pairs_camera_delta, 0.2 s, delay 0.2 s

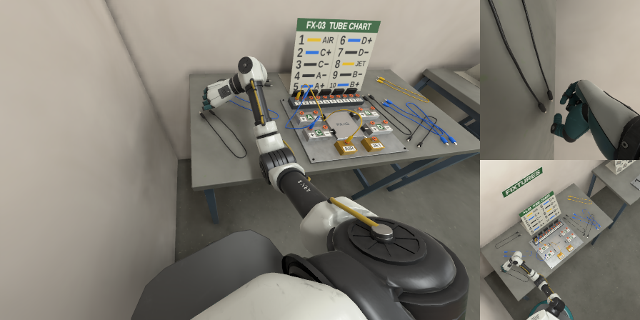R -123 -230 664, -53 -6 84, -73 54 -42, 11, tips 18 29 107, 18 66 108, 6 43 74, -10 41 66, -21 39 60. Base. Head -27 48. Camera 486, 8 -54 -84

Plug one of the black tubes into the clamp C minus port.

position x=+0 y=+1 z=+4 rotation rx=-0.1 ry=+0.1 rz=+0.1 grip=+1 thumb thumb_x=+0 thumb_y=+0 thumb_z=+0 index index_x=-1 index_y=+0 index_z=+0 middle middle_x=+0 middle_y=+0 middle_z=+0 ring ring_x=+0 ring_y=+0 ring_z=+0 little little_x=+0 little_y=+0 little_z=+0 | base forward=+0 left=+0 turn_left=+0.0
